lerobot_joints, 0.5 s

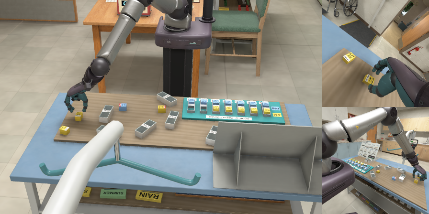R joints 24 65 -8 67 136 -39 -84, 584 -392 66, 0 0 -100, -1 -100 0, 38, tips 15 20 124, 24 74 126, 6 73 125, -10 40 66, -22 40 59. Torso joints 722. Base. Camera 1992 136 1037, -83 -9 -55, -11 99 0
{"j1.pos": 24.3, "j2.pos": 65.0, "j3.pos": -7.9, "j4.pos": 67.0, "j5.pos": 136.5, "j6.pos": -38.8, "j7.pos": -83.7, "grip.pos": 40, "thumb_x.pos": 14.6, "thumb_y.pos": 20.1, "thumb_z.pos": 124.4, "index_x.pos": 23.8, "index_y.pos": 73.5, "index_z.pos": 125.7, "middle_x.pos": 6.1, "middle_y.pos": 73.4, "middle_z.pos": 125.3, "ring_x.pos": -10.0, "ring_y.pos": 40.5, "ring_z.pos": 65.9, "little_x.pos": -21.8, "little_y.pos": 39.5, "little_z.pos": 59.3, "t1.pos": 721.7, "forward.pos": 0.0, "left.pos": 0.0, "turn_left.pos": 0.0}

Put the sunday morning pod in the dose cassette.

{"j1.pos": 24.1, "j2.pos": 67.4, "j3.pos": -8.2, "j4.pos": 66.2, "j5.pos": 135.8, "j6.pos": -37.6, "j7.pos": -82.1, "grip.pos": 33, "thumb_x.pos": 14.6, "thumb_y.pos": 25.1, "thumb_z.pos": 124.4, "index_x.pos": 23.7, "index_y.pos": 67.5, "index_z.pos": 125.7, "middle_x.pos": 6.1, "middle_y.pos": 68.4, "middle_z.pos": 125.2, "ring_x.pos": -10.1, "ring_y.pos": 40.4, "ring_z.pos": 65.1, "little_x.pos": -21.6, "little_y.pos": 39.5, "little_z.pos": 59.4, "t1.pos": 721.6, "forward.pos": 0.0, "left.pos": 0.2, "turn_left.pos": 0.0}
